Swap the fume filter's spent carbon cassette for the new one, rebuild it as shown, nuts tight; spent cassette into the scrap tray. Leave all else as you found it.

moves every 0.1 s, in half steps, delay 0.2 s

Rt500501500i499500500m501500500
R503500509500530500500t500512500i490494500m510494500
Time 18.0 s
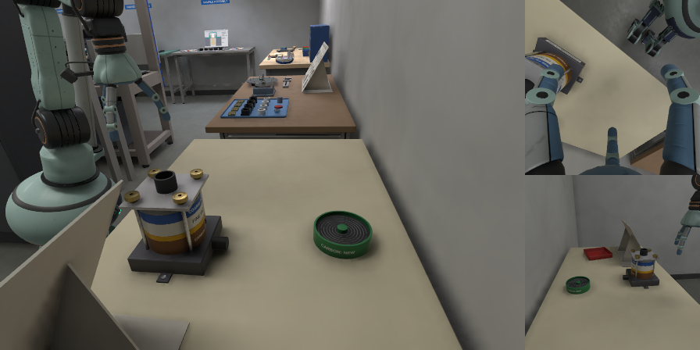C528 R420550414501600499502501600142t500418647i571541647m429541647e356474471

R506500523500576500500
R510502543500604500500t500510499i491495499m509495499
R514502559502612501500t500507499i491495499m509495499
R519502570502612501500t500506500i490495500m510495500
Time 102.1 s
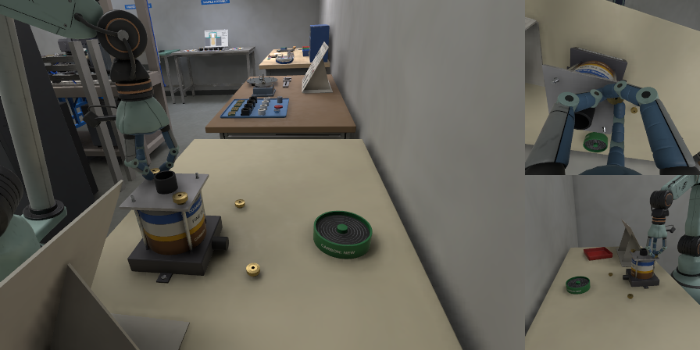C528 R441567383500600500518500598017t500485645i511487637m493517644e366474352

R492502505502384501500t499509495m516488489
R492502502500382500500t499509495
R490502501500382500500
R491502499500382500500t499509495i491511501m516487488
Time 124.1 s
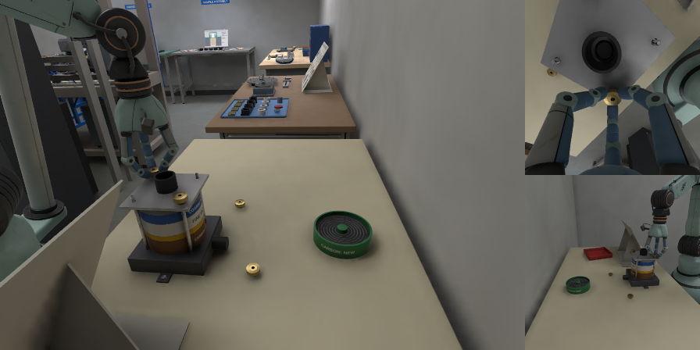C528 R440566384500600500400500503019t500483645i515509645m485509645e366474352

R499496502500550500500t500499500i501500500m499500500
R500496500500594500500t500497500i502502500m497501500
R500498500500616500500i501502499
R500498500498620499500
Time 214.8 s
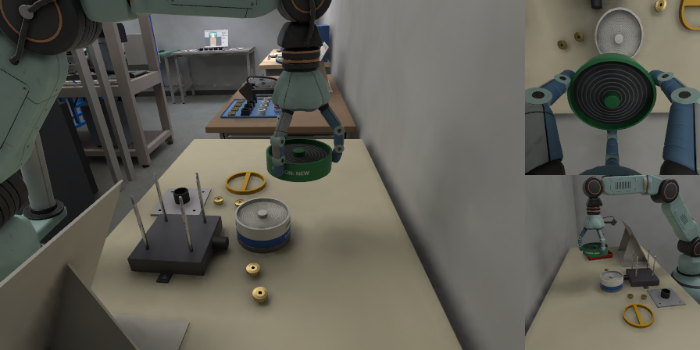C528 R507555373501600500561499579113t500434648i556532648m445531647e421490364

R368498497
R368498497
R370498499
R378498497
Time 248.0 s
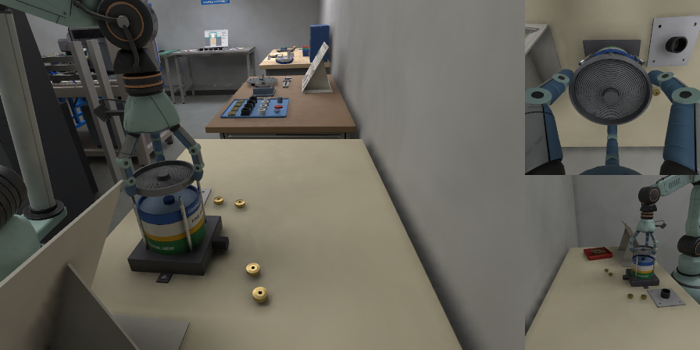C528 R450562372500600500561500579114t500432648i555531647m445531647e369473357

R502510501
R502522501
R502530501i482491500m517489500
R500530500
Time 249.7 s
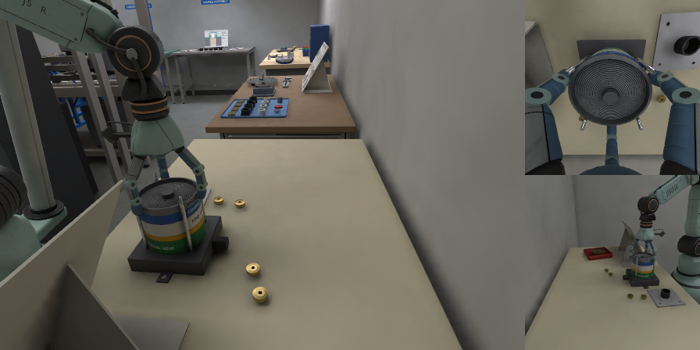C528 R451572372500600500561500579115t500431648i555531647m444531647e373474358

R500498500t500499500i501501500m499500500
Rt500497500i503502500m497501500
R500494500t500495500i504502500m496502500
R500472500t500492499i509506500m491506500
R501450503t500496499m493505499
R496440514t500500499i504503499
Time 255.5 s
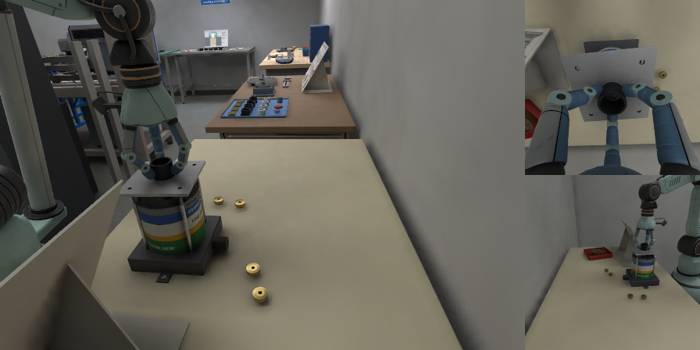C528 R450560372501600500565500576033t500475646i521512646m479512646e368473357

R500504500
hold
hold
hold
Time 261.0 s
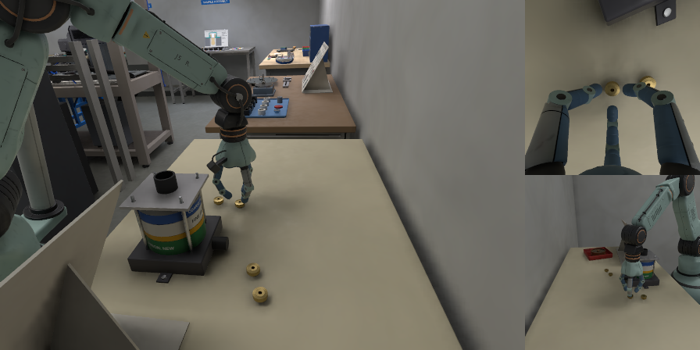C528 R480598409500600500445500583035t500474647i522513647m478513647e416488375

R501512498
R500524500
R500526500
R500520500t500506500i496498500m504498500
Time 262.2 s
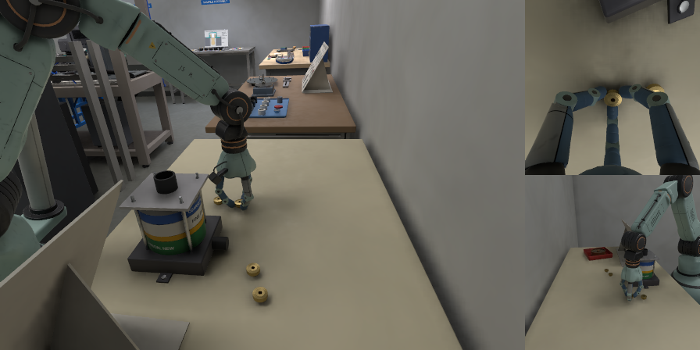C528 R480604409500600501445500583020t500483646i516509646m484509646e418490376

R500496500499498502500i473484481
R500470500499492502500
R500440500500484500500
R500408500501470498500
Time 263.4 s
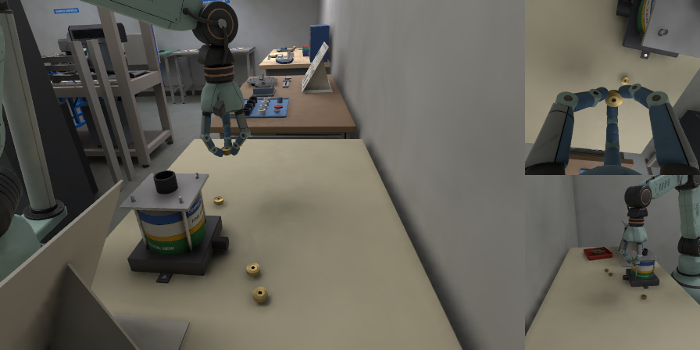C528 R474560400501600500407500536019t500484645i517509646m485509645e395478364

R458506432499454502500
R473530456499458502500i471486481m527488483
R488544478497466501500
R495534492497480501500
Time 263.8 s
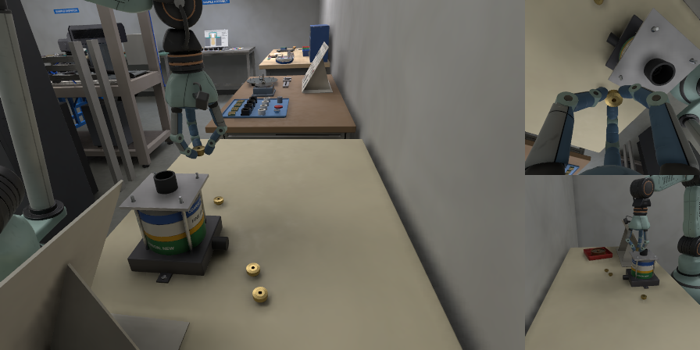C528 R464558383500600501400500503019t500484645i517509646m485509645e383475359

hold
hold
R498500499500500500500
hold
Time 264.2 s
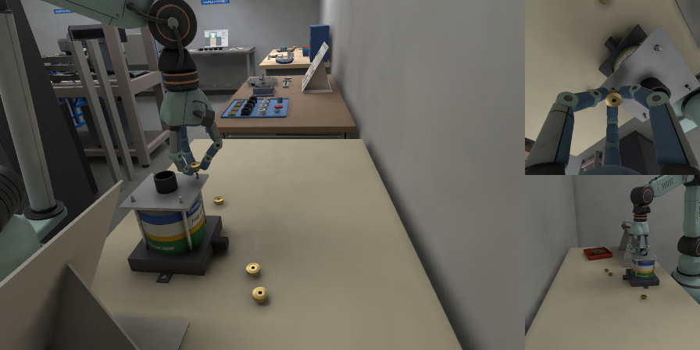C528 R463563381500600500400500490019t500484645i516510646m484509645e383475359

R500500500m528488482
R502500501
R503502502
R504506501
R503510499
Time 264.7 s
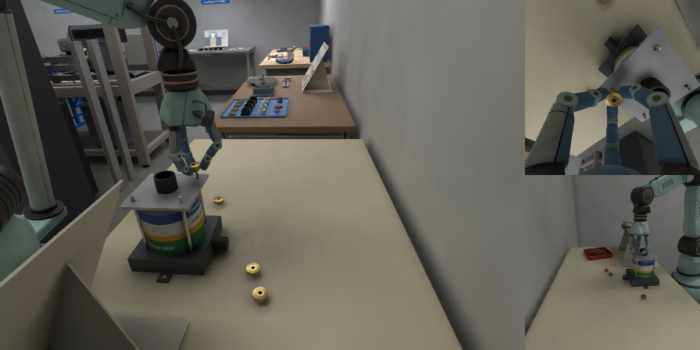C528 R463563381500600500400500490019t500484645i516510646m485509645e384475359

R500512500
R500512500
R500512500t500518490i471486480m529489482
hold
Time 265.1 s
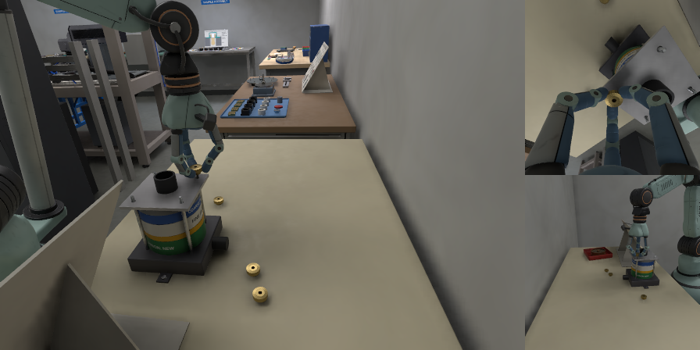C528 R463565381500600500400500490019t500484645i516510646m485509645e385475360

R500502500
hold
hold
R501502498500548500500
R501500498500598500500
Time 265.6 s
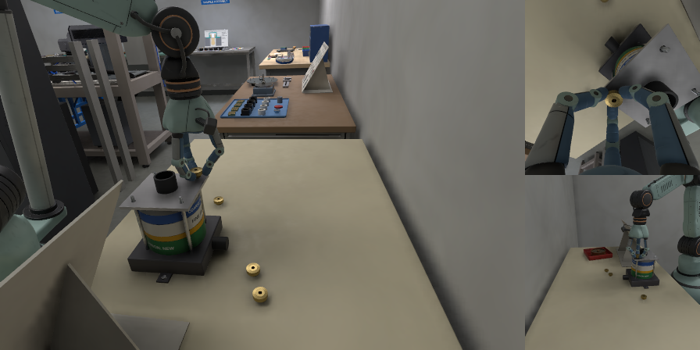C528 R463567382500600500400500490019t500484645i516510646m484509646e385475360

R500500500498618499500
R500500500498620499500
R500500500500620500500i469491481m526485482
R499500502500618500500i467493480m524483482
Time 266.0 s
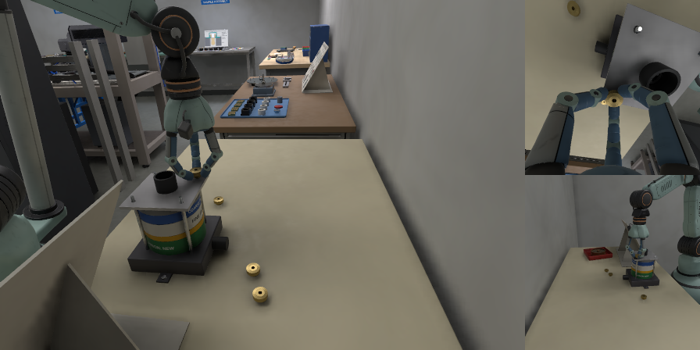C528 R464567381500600500417500555019t500485645i518506645m487513645e385475360

R499500502500620500500
R501500503500618500500i466495480m523481482
R502500504498618499500
R502502504498618499500
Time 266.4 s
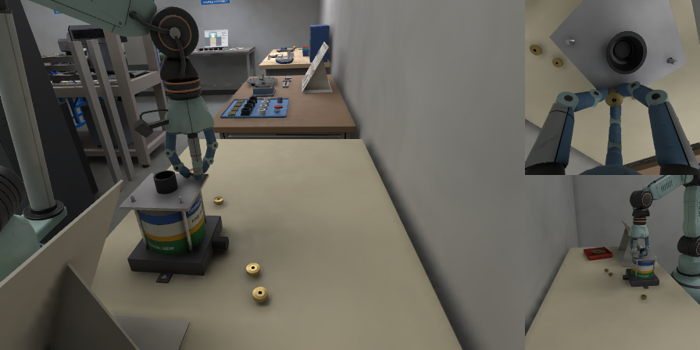C528 R463567381500600500491500600019t500484645i519506645m488513645e385475360

R503500502500620500500
R503500502500616500500
R503500502500620500500t501520489i472487481m524485483
R503500502500618500500
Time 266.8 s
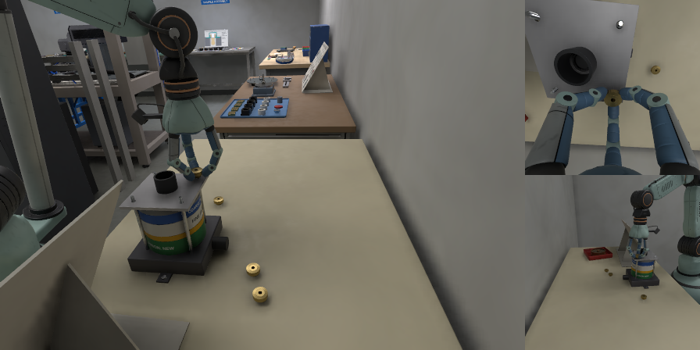C528 R463567381500600500571500570019t500483646i514512645m486509645e385475360

R504500501500618500500t501521489i475485482
R504500501498618499500
R504500501498618499500
R504500501499618497500
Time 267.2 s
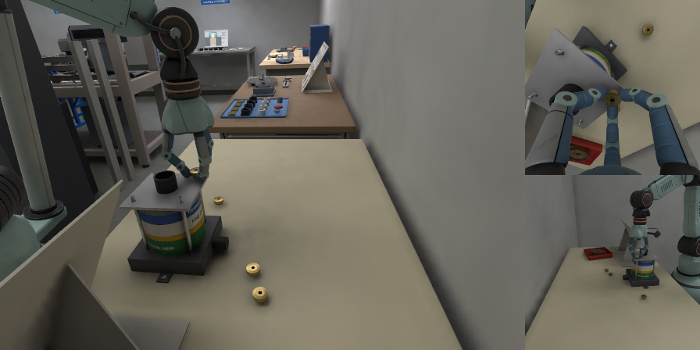C528 R463567381499600500599501490019t500482646i513512645m485509645e385475360

R504500501499620497500t501521489i476485483m526487483
R504500501498618499500
R504502501500620500500
R504500501499618497500
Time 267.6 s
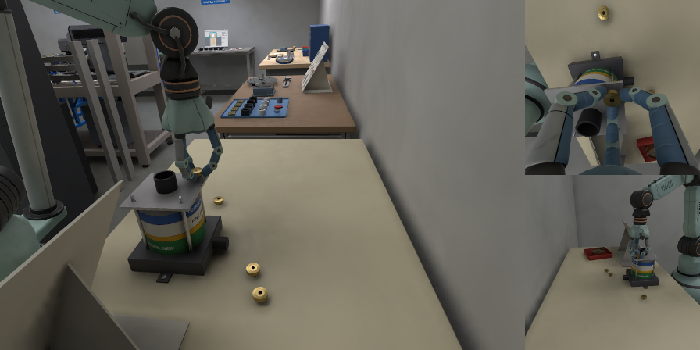C528 R463567381500600500555500416019t500482646i513511645m485509645e385475360

R504500501498618499500t501521489i477484483m526485482
R504502501498618499500
R504500501498618499500
R504500501498612499500
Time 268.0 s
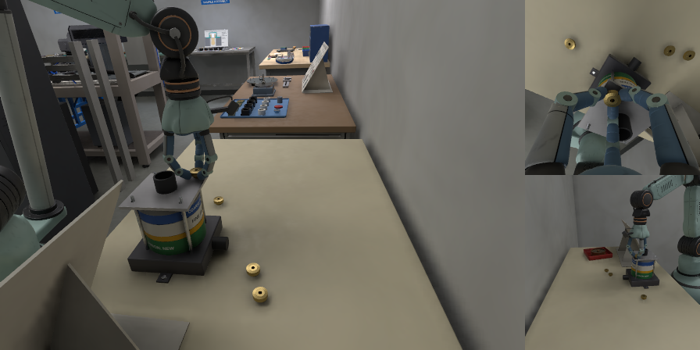C528 R463567381499600500470500404019t500483646i513511645m485510646e385475360

R504500501498570499500i477482483
R504500501498526499500
hold
hold
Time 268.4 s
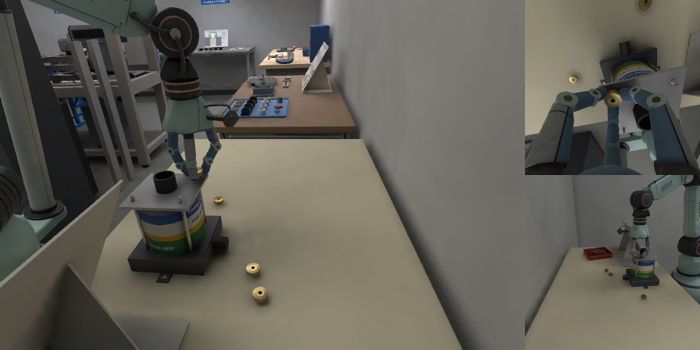C528 R463567381500600500419500441019t500483646i514511645m485510646e385475360

R503496499t500515492i481486487m520487487
R501492498500490500500t500505498i493495497m507495497
R501486498500452500500t500499500i501501500m499500500
R501482498501412498500t500497500i503501500m498502500
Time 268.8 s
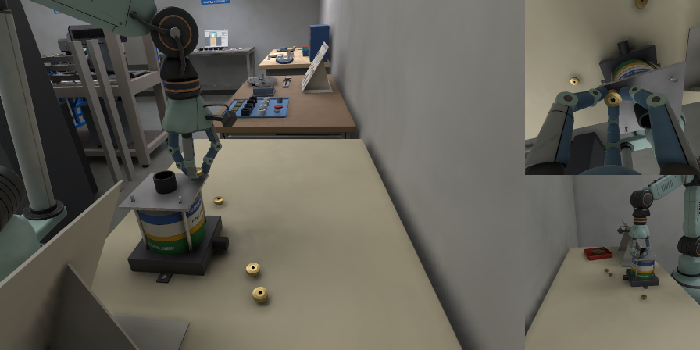C528 R463566381500600500420500440020t500482646i514511646m485510646e385475360

R500486500503392499500i503501499m499502499
R500494500502390501500
R502500501500390500500t500498500i502500500m498500500
R500502500500390500500t500498500i502500501
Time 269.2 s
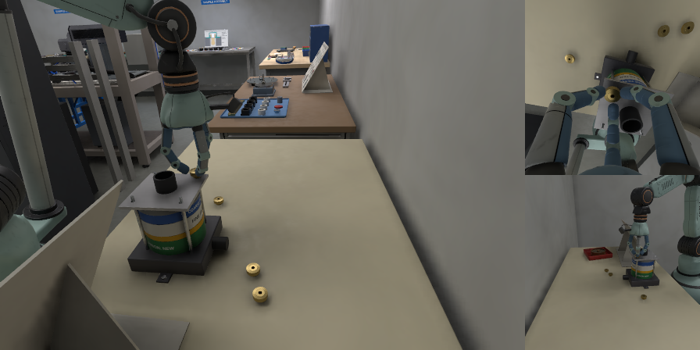C528 R463564381500600500480500402026t500480646i517512645m483512646e384475359

R498500499500390500500m498500501
R500502500500392500500t500498501i502500501m498500501
R500508500502390501500
R500512500502390501500
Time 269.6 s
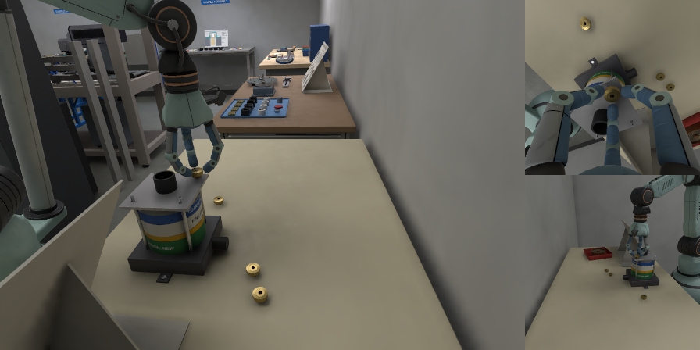C528 R463564381500600500558500419029t500478646i519512646m481512646e384475359

R500508500500392500500
R500504500500390500500
R500500500500390500500
R500500500500392500500
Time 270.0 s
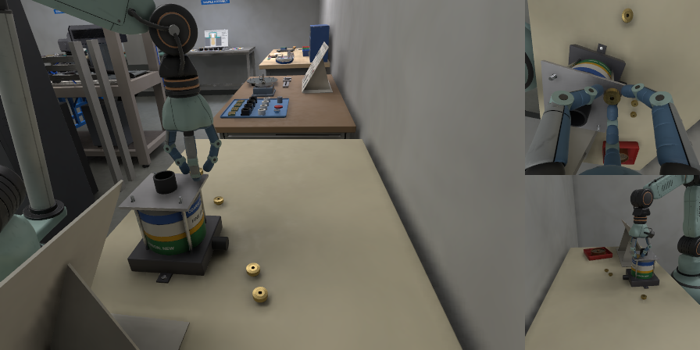C528 R463566381500600500599500488031t500476647i520512646m480511647e384475360

R500500500502392501500
R500500500502392501500
R500500500500392500500
R500500500500390500500
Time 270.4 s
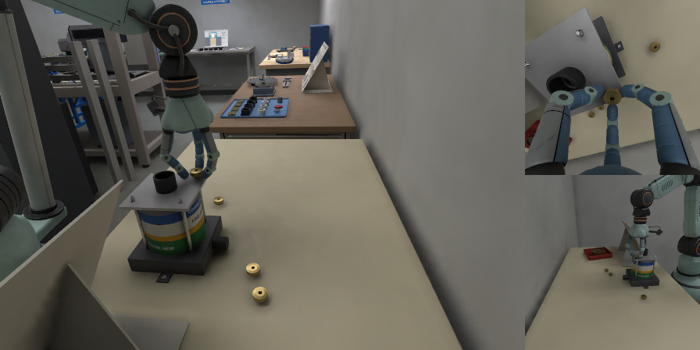C528 R463566381500600500577500564031t500476647i520512646m480511647e384475360

R500500500500390500500
R500500500500398500500t500506500i497497500m505497500
R500502500500436500500
R498504499t500506500i496497500m505497500
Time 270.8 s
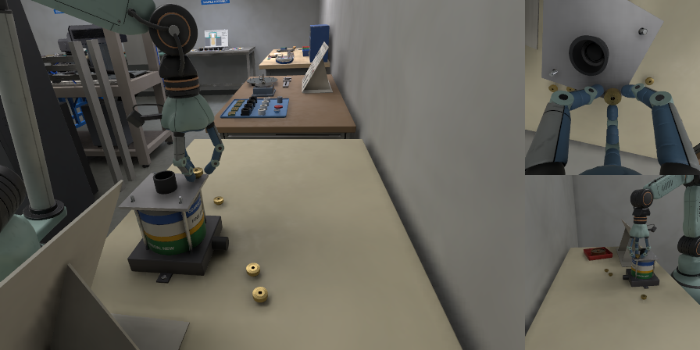C528 R463566381500600500508500600029t500478647i519512646m481511647e384475360

R498504499500508500500t500501499i498499500m501499499
R500502500500528500500t500509496i490494495m512493494
R500502500500566500500t500517491i480489488m521487486
R500502500500600500500t500522488i474486482m527484481
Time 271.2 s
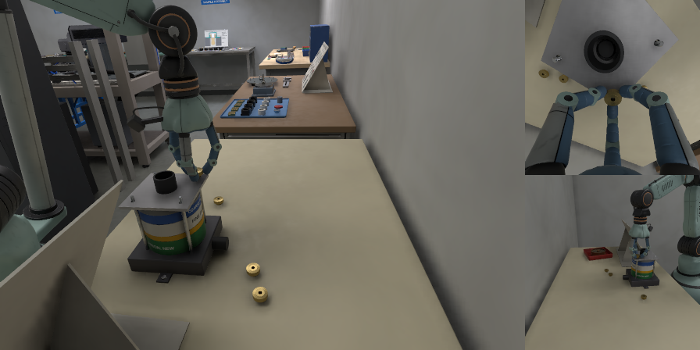C528 R463566381500600500507500600022t500482647i517509646m484510647e384475360

R500500500500616500500t500522488i473486482m527484481
R500500500500620500500t500522488
R500500500500618500500
R500500500500618500500
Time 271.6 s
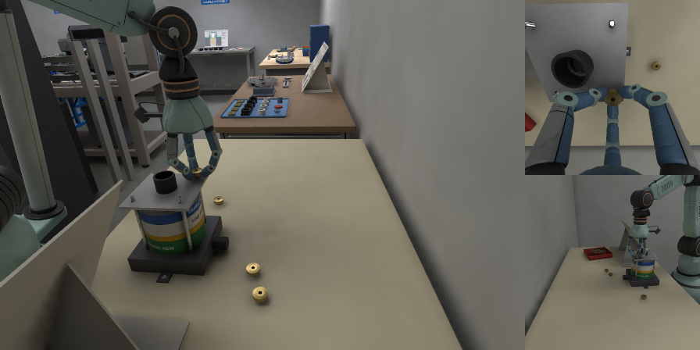C528 R463566381500600500577500564019t500483646i516509645m486509646e384475360

R500500500500620500500
R500500500498618499500
R502500501497620501500
R502500501500618500500
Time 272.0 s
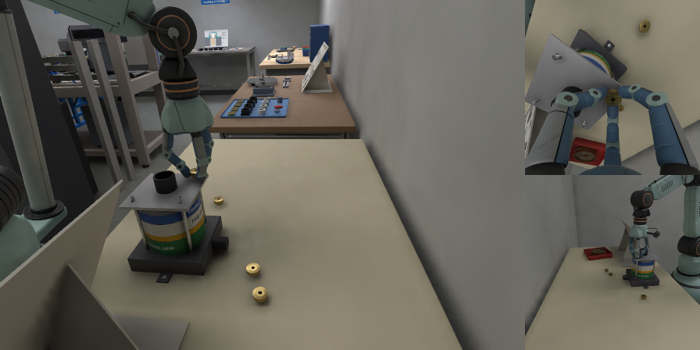C528 R463567381500600500598500480019t500483646i516509645m486509646e384475360

R500500500500620500500
R500500500500622500500
R501500498498620499500
R501500498498620499500
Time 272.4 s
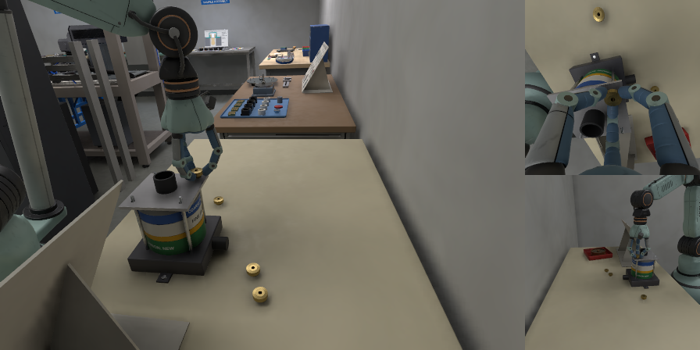C528 R463567381499600500547500412019t500483646i516509645m485509646e385475360

R501500498498618499500
R501500498500618500500
R501500498500618500500
R501500498498610499500
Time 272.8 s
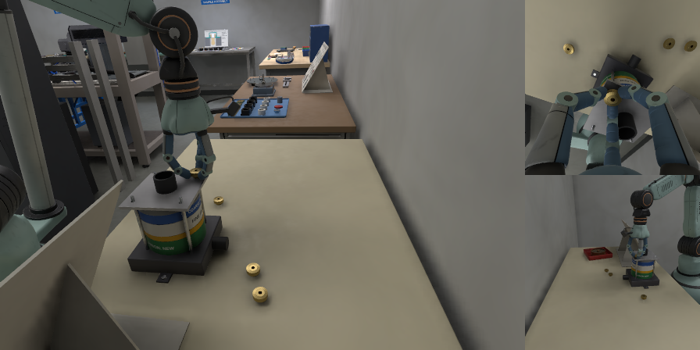C528 R463567381500600500460500409019t500483646i516509645m485509646e384475360

R501500498497572501500
hold
R499500497500504500500
hold
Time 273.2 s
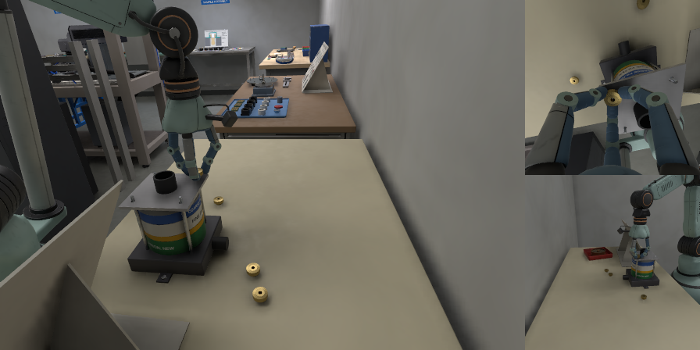C528 R463567381500600500419500442019t500483646i515509645m485509646e385475360

Rt500517491i480489488m521487487
R500496500t500506498i493496497m508495497
R500494500500490500500t500499500i501500500m499501500
R501488498500452500500t500497500i503501500m498502500
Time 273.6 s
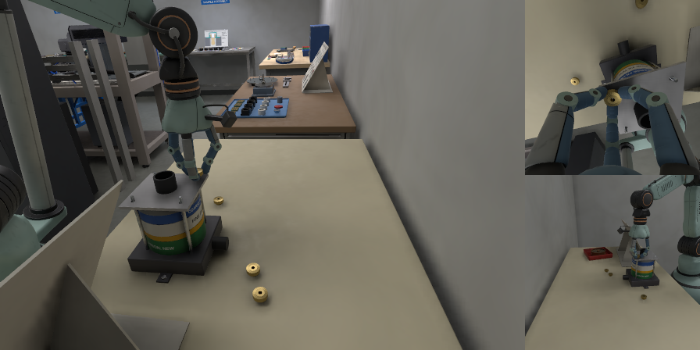C528 R463566381500600500418500442020t500483646i516509646m484509646e384475360

R500484500500412500500t500497499i503501499m498502499
R502488501500394500500
R500496500500390500500i500501500m499501500
R500500500502390501500t500498500i501501501m498501500
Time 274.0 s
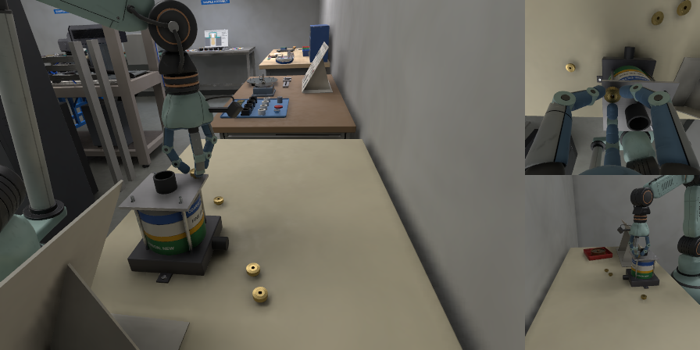C528 R463564381500600500460500408026t500479646i519510645m482510646e384475359

R500500500502390501500
R500500500500390500500t500498501
R500502500500388500500
R500508500502390501500i501500501
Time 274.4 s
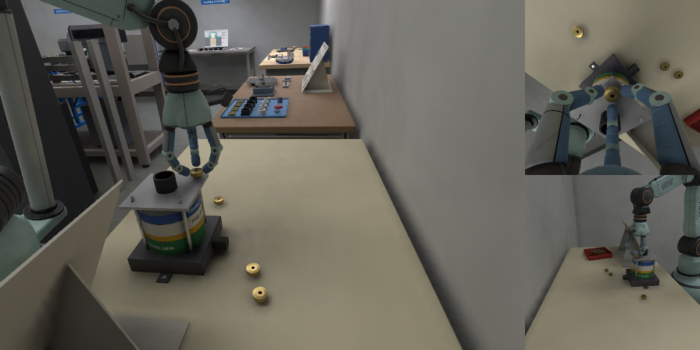C528 R463564381500600500540500408029t500477646i519511646m480511646e384475359

R500514500502390501500
R500510500500390500500
R500504500500388500500
R500500500502390501500
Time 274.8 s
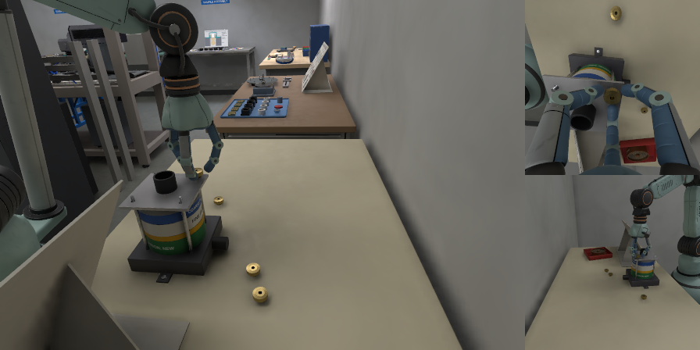C528 R463566381500600500594500467031t500476647i520511647m480511646e384475360

R500500500502392501500
R500500500500392500500
R500500500500390500500
R500500500502388501500
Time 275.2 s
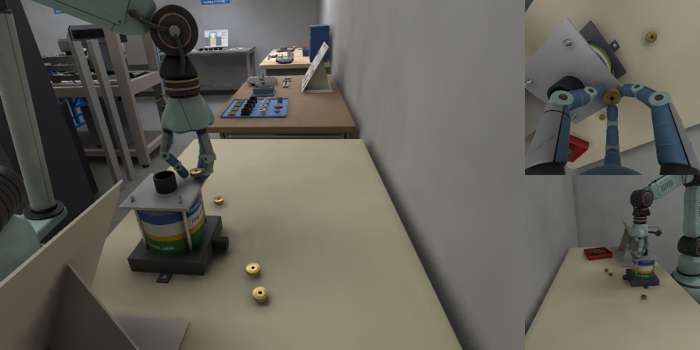C528 R463566381500600500589500546031t500476647i520511647m480511646e384475360

R500500500502390501500
R500500500500390500500
R500500500501398498500t500505500i495497500m503498501
R500502500500434500500
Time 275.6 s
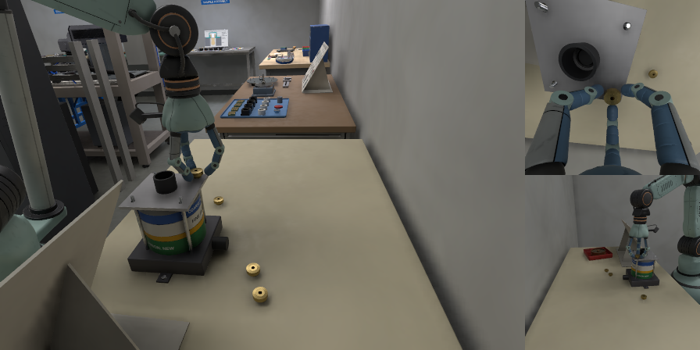C528 R463566381500600500526500597031t500476647i520511647m480511646e384475360

R498504499500480500500t500505500i495497499m504498500
R500504500500508500500t500503499i495497498m504498498
R500502500500528500500t500508496i488493494m511494494
R500500500500566500500t500513493i482490489m516490490
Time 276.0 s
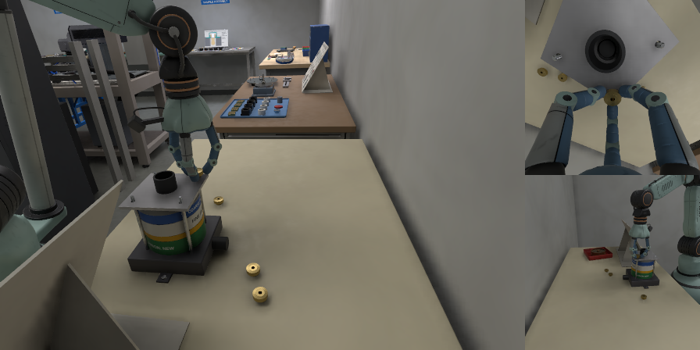C528 R463566381500600500500500600023t500481647i517509647m483510647e384475360

R500500500500600500500t500516492i479489487m519488489
R500500500500616500500i478488486m519488488
R500500500498618499500t500518490i476487484m522487486
R500500500498620499500t500520489i474486482m524486484
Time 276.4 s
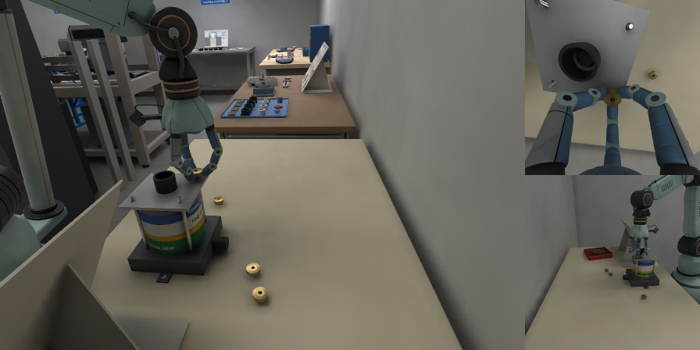C528 R463567381500600500561500579020t500482646i515508646m484509645e384475360

R500498500500618500500t500521488i473485481m525485483
R501498498500620500500
R501500498500618500500
R500498500500618500500
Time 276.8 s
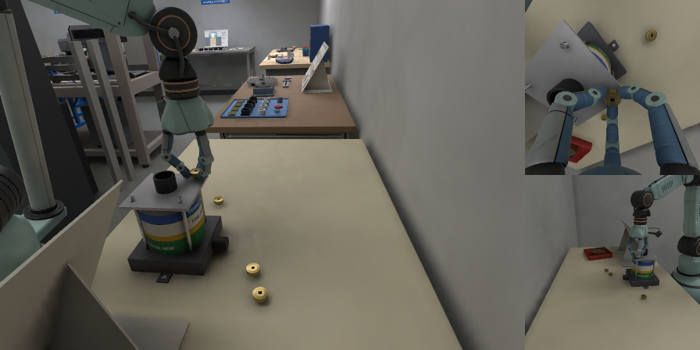C528 R463567381500600500600500502019t500483646i515508646m485509645e384475360

R500498500500620500500
R500498500500620500500
R500498500498620499500
R500498500498618499500
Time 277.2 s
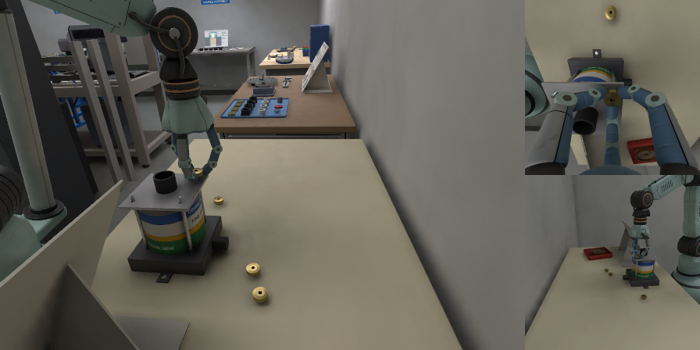C528 R463567381500600500565500424019t500483645i515508646m485509645e384475360

R500498500500618500500
R498498499500620500500
R498500499500620500500
R500500500498618499500
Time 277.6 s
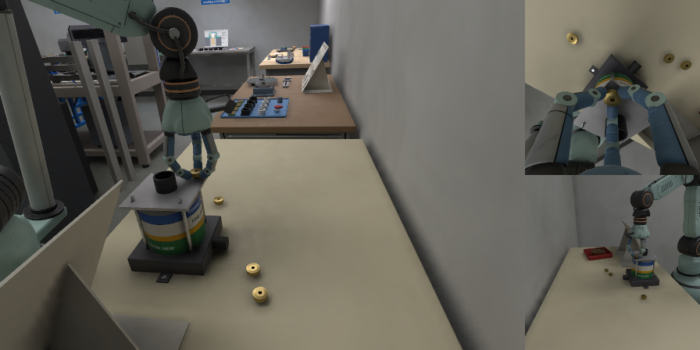C528 R463567381500600500481500402019t500483645i515509646m485509645e384475360

R500498500497612501500
R500498500499572502500
R500498500500526500500
Rt500518490i476486484m523487485
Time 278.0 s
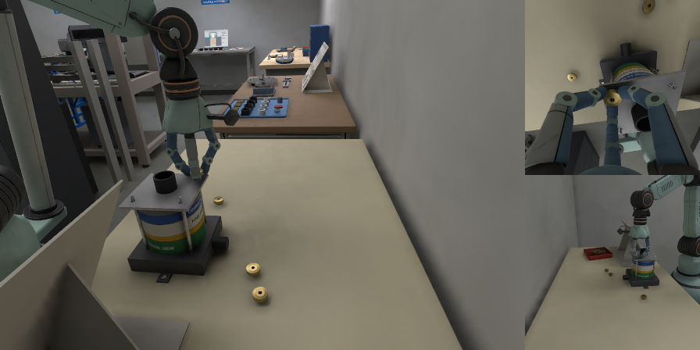C528 R463567381500600500420500440019t500483645i515509646m484509645e385475360

Rt500514493i482488489m518490490
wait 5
R500494500t500508497i490494495m510495495
R500492500500492500500t500499500i499500500m501500500
R502486501500454500500t500498500i502501500m498501500
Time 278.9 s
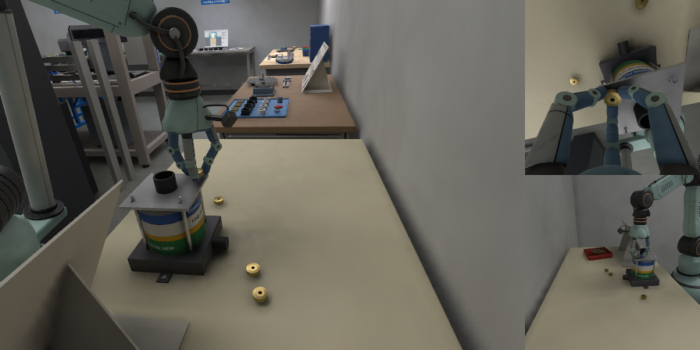C528 R463567381500600500419500442020t500482646i515509646m484509646e384475360

R502482501502414501500t500497500i503501500m498501500
R500488500502394501500i502500499
R498496499500390500500i502501500m499501500
R500500500500392500500t500499500i502501500m499501500
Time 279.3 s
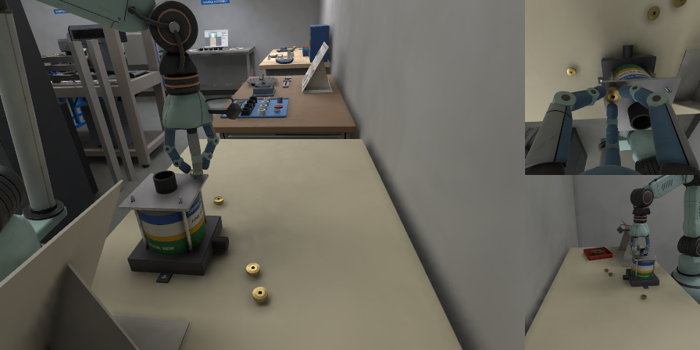C528 R463564382500600500451500413025t500479646i518510646m482510646e384475360

R500500500502390501500t500499500m499501500
R500500500502388501500t500498500i501501500m499501500
R500502500502390501500m499501500
R500508500500392500500
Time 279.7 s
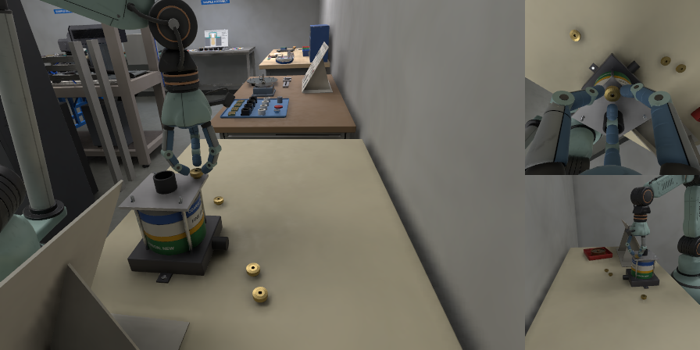C528 R463564381500600500531500405028t500478646i520511646m481511646e384475359

R500514500500392500500
R500510500502390501500
R500504500502390501500
R500500500500390500500
